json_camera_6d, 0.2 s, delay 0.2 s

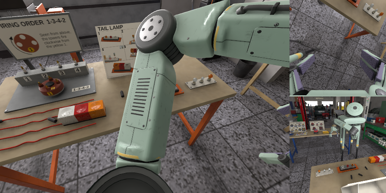R 296 87 285, 0 43 90, 71 -64 30, 120. Base. Camera 1315, 0 -68 -73
{"arm": {"position": [0.296, 0.087, 0.285], "rotation": [-0.707, -0.639, 0.301, 0.707, -0.638, 0.305], "gripper": 0.120}, "base": [0.000, 0.000, 0.000]}

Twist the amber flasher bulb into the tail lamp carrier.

{"arm": {"position": [0.297, 0.087, 0.286], "rotation": [-0.707, -0.640, 0.301, 0.707, -0.637, 0.306], "gripper": 0.120}, "base": [0.034, -0.068, 0.002]}
